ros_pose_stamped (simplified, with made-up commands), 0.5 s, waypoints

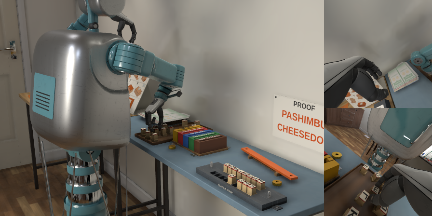R 397 28 41, -2 -17 -99, -100 7 0, 14, tips 15 26 124, 15 68 126, 7 43 74. L 412 250 429, 0 0 -100, -100 0 0, 39, tips 15 -19 124, 24 -74 125, 6 -74 125. Base. Camera -729 -1403 589, 61 75 -24, 77 -64 -3
right_pose: {position: {x: 0.3966, y: 0.0283, z: 0.0409}, orientation: {x: 0.681, y: -0.727, z: 0.056, w: 0.063}}
right_gripper: {position: 0.0142}
right_thumb: {thumb_x: 0.0150, thumb_y: 0.0262, thumb_z: 0.1244}
right_index: {index_x: 0.0147, index_y: 0.0675, index_z: 0.1259}
right_middle: {middle_x: 0.0066, middle_y: 0.0432, middle_z: 0.0741}
left_pose: {position: {x: 0.4117, y: 0.2503, z: 0.4291}, orientation: {x: 0.707, y: -0.707, z: 0.000, w: 0.001}}
left_gripper: {position: 0.0394}
left_thumb: {thumb_x: 0.0151, thumb_y: -0.0195, thumb_z: 0.1241}
left_index: {index_x: 0.0237, index_y: -0.0739, index_z: 0.1255}
left_middle: {middle_x: 0.0059, middle_y: -0.0739, middle_z: 0.1253}
base: {forward: 0.0000, left: 0.0000, turn_left: 0.000}

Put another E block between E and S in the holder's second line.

right_pose: {position: {x: 0.3962, y: 0.0283, z: 0.0391}, orientation: {x: 0.681, y: -0.728, z: 0.056, w: 0.062}}
right_gripper: {position: 0.0000}
right_thumb: {thumb_x: 0.0150, thumb_y: 0.0329, thumb_z: 0.1244}
right_index: {index_x: 0.0156, index_y: 0.0564, index_z: 0.1242}
right_middle: {middle_x: 0.0065, middle_y: 0.0434, middle_z: 0.0736}
left_pose: {position: {x: 0.4117, y: 0.2501, z: 0.4291}, orientation: {x: 0.707, y: -0.707, z: 0.000, w: 0.001}}
left_thumb: {thumb_x: 0.0152, thumb_y: -0.0192, thumb_z: 0.1242}
left_index: {index_x: 0.0238, index_y: -0.0732, index_z: 0.1256}
left_middle: {middle_x: 0.0059, middle_y: -0.0741, middle_z: 0.1253}
base: {forward: -0.0001, left: 0.0000, turn_left: 0.000}
